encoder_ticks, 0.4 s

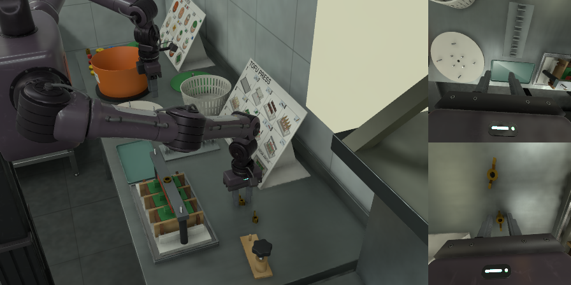R joints 70 5 -107 40 -63 1 37, 570 -91 13, 0 0 -100, -100 -3 0, 32. L joints 123 66 -132 117 -74 6 -43, 409 320 231, 0 0 -100, 0 -100 0, 40. Torso joints 882. Base. Camera 124 -1076 1008, 28 77 -58, 94 -35 -2
2849,2104,835,2503,1326,2054,2465,32,3445,2803,543,3380,1209,2112,1555,40,882,0,0,2048

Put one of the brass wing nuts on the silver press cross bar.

2849,2105,835,2503,1326,2054,2465,8,3445,2803,543,3380,1209,2112,1555,40,882,0,0,2048
